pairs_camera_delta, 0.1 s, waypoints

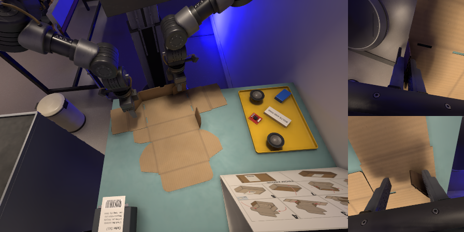R -182 -31 761, 9 48 87, -22 -84 49, 58. L 23 -136 799, 9 49 87, 24 83 -50, 9. Base. Camera 1522, -9 -49 -87

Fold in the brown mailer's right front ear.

R: position x=+30 y=+7 z=-7 rotation rx=-1.4 ry=+0.5 rz=-0.1 grip=-1 | L: position x=+1 y=+0 z=+1 rotation rx=+0.4 ry=+0.1 rz=+0.7 grip=-9 | base forward=+0 left=+0 turn_left=+0.0
